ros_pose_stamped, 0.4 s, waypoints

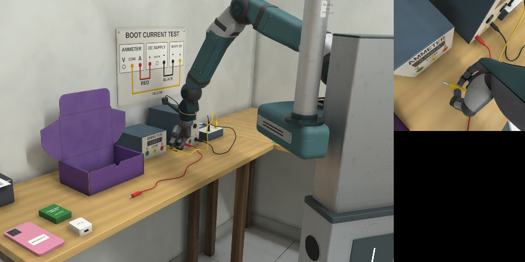R 526 336 50, -26 53 -80, 63 -53 -56, 2, tips 18 34 106, 19 57 107, 7 44 67. Base. Camera -822 677 544, 91 -29 -28, -30 -95 3
pose: {position: {x: 0.5264, y: 0.3356, z: 0.0504}, orientation: {x: -0.875, y: -0.369, z: 0.019, w: 0.313}}
gripper: {position: 0.0017}
thumb: {thumb_x: 0.0180, thumb_y: 0.0339, thumb_z: 0.1060}
index: {index_x: 0.0191, index_y: 0.0570, index_z: 0.1074}
middle: {middle_x: 0.0066, middle_y: 0.0442, middle_z: 0.0666}
base: {forward: 0.0000, left: 0.0000, turn_left: 0.000}

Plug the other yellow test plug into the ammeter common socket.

pose: {position: {x: 0.5515, y: 0.3494, z: 0.0355}, orientation: {x: -0.919, y: -0.225, z: 0.027, w: 0.322}}
gripper: {position: 0.0001}
thumb: {thumb_x: 0.0180, thumb_y: 0.0358, thumb_z: 0.1051}
index: {index_x: 0.0195, index_y: 0.0543, index_z: 0.1061}
middle: {middle_x: 0.0066, middle_y: 0.0443, middle_z: 0.0666}
base: {forward: 0.0002, left: 0.0000, turn_left: 0.000}
